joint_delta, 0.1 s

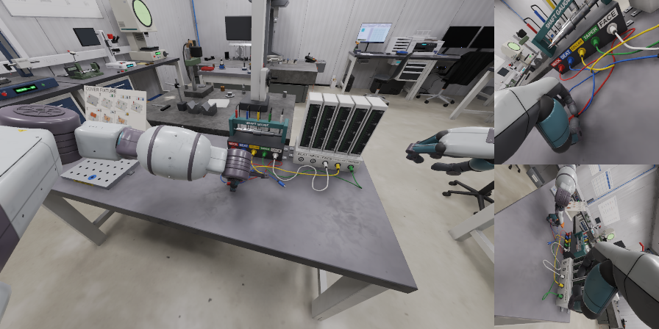R joints 138 85 -104 120 108 -41 -53, 657 -340 256, 53 1 -85, 26 95 17, 9, tips 25 37 133, 26 80 135, 9 54 93. L joints 114 48 -107 121 40 -91 98, 669 215 -1, -4 20 -98, -93 -37 -4, 0, tips 24 -44 131, 28 -71 134, 9 -54 90. Torso joints 441. Base. Camera 216 22 535, 73 20 -65, 26 -96 0

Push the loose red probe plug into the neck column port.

Rt500500500i500501500m500500500 L499499499498501500499500t503476487i503522486m500500496 B500500500
